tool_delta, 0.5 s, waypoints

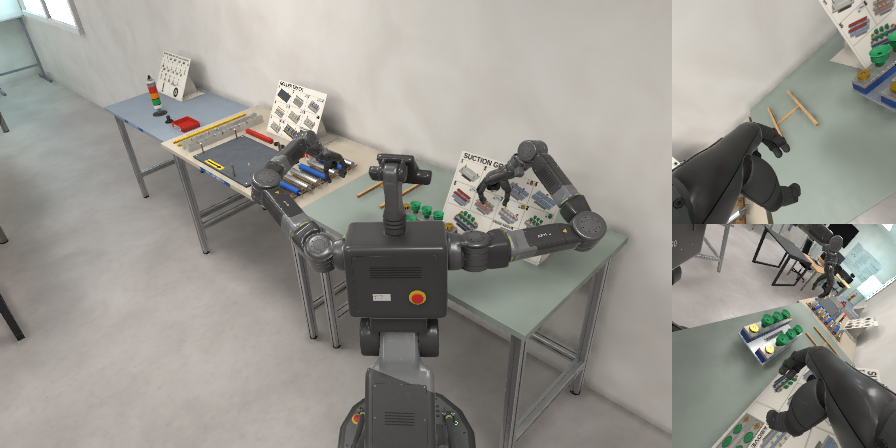R 437 1005 1565, 0 100 0, -89 0 45, 54, tips 15 13 124, 24 81 125, 6 82 125, -10 40 66, -22 40 59. L -109 1026 1875, 1 100 0, -79 1 -61, 47, tips 15 -16 124, 24 -77 125, 6 -77 125, -10 -41 66, -22 -40 59. Base. Camera 2066, -6 55 83, 99 11 0

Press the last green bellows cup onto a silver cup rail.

R501502500500500500500t500500500i500500501m500500500r500500500l500500500 L500501500500500500501t501500500i500500500m500500500r500500500l500500500 B500500500
